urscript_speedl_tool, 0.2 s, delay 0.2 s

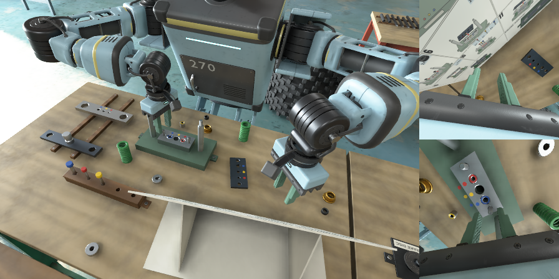R -132 534 588, 0 100 0, -58 0 -81, 31. L 186 461 301, -1 100 0, -36 0 93, 35. Base. Camera 617, 3 71 71, 100 -4 0

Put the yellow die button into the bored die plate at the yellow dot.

speedl(in_tool([-0.001, -0.001, -0.004, -0.01, 0.02, 0.00]), a=5) # right
rq_move(175) # right
speedl(in_tool([-0.143, -0.152, -0.045, 0.01, 0.00, 0.12]), a=5) # left
rq_move(175) # left
set_base([0.000, 0.000, 0.00])
